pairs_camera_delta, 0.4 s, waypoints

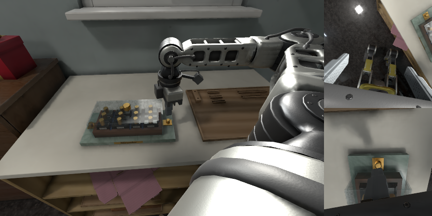R 23 13 503, 0 74 67, 26 65 -71, 0. L -299 -11 82, 0 74 67, 69 -48 53, 110. Base. Head -46 42. Camera 426, 0 -74 -67

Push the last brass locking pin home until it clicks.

R: position x=+27 y=-56 z=-55 rotation rx=+0.0 ry=-0.1 rz=+0.0 grip=+49 | L: position x=+0 y=+0 z=+0 | base forward=+0 left=+0 turn_left=+0.0 | head pan=+0.1 tilt=+0.0
